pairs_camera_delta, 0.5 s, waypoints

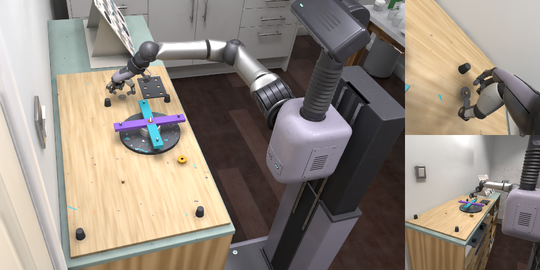R -290 -145 1407, -9 73 67, -100 -4 -9, 22, tips 13 15 90, 13 64 91, 5 36 62, -8 34 55. Base. Camera 898, 9 -73 -67

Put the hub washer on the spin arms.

position x=-2 y=+9 z=+8 rotation rx=+0.0 ry=-0.1 rz=+0.0 grip=-9 thumb thumb_x=+1 thumb_y=+6 thumb_z=+0 index index_x=+1 index_y=-8 index_z=+0 middle middle_x=+0 middle_y=+0 middle_z=+0 ring ring_x=+0 ring_y=+0 ring_z=+0 | base forward=+0 left=+0 turn_left=+0.0
